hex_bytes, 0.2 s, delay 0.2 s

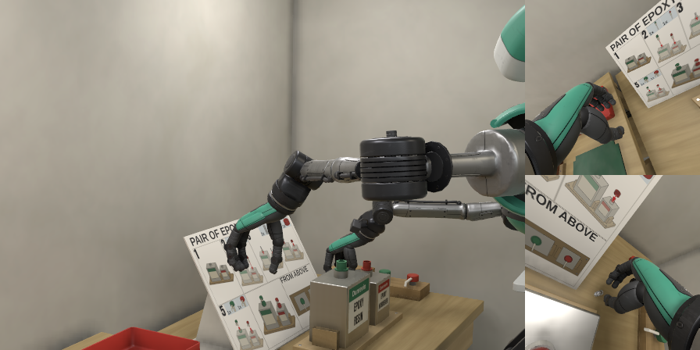R 204 600 2034, 0 100 0, -82 0 57, 19, tips 14 30 124, 24 64 125, 6 64 126, -10 41 66, -21 39 60. L -5 428 1556, 1 100 0, 89 -1 -45, 48, tips 15 -16 124, 21 -78 125, 4 -79 125, -12 -79 122, -27 -81 109. Base. Camera 674, 0 16 99, 100 -1 0

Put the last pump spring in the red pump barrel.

7FA80481E80480A811CC180080080080080080080080080080080080080080080080080080080080080080F800800800800800800800800800800800800800800800800800800
